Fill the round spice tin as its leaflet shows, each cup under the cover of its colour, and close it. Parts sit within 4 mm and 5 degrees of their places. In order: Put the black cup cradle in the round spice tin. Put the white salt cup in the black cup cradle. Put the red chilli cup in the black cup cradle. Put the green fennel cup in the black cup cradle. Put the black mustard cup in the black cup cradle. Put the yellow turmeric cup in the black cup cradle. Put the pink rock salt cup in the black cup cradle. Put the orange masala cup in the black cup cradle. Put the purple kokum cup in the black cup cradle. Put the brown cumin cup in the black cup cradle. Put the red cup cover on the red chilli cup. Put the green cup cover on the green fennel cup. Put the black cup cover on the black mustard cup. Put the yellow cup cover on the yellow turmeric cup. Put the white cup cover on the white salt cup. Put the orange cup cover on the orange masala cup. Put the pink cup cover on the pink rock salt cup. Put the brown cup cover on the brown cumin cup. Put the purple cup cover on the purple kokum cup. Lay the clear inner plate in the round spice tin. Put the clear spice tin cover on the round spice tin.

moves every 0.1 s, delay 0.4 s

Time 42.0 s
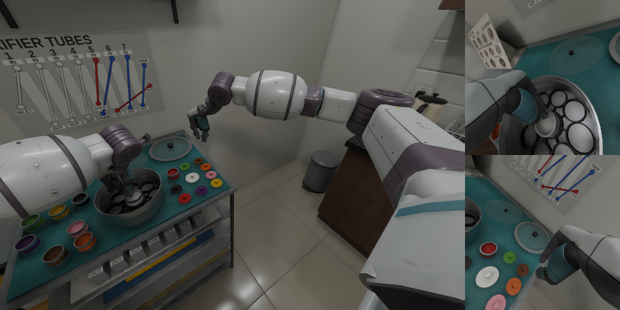C538 R465605413500600500425500567004t521541653i524576655m508554593e595553359 L402629358511599494597488480000t521451653i525433655m509444579e370554254

Lt500501500i500499500
hold
Lt500501500i500499500
Lt500501500
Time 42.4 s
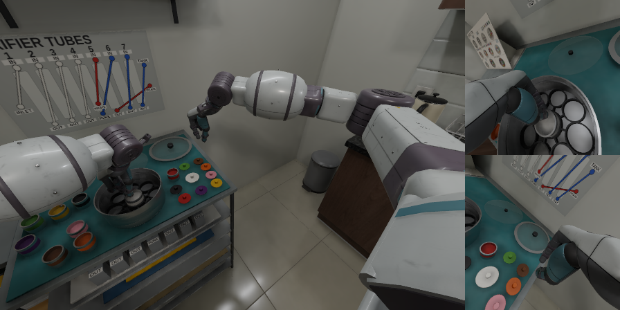C538 R465605413500600500425500567004t521541653i524576655m508554593e595553359 L402629358511599494597488480000t521451653i525433655m509444579e370554254

Lt500503500i499497500
Lt500506500i499493500m500501503
Li499494500m500503505
Lm500501509
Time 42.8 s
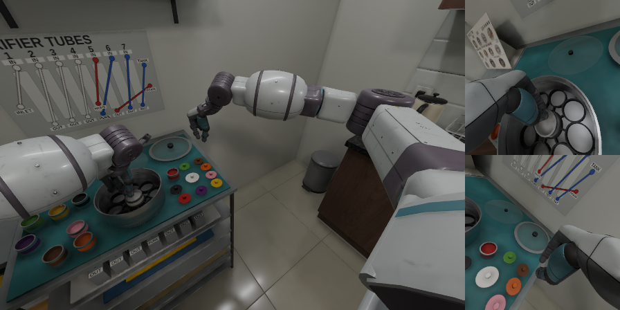C538 R465605413500600500425500567004t521541653i524576655m508554593e595553359 L402629358511599494597488480000t521453653i525431655m509444579e370554254

Li500499500m500500506
Lm500500504
R498500499 L500497500m500500503
R490499493499503499500 L499486499
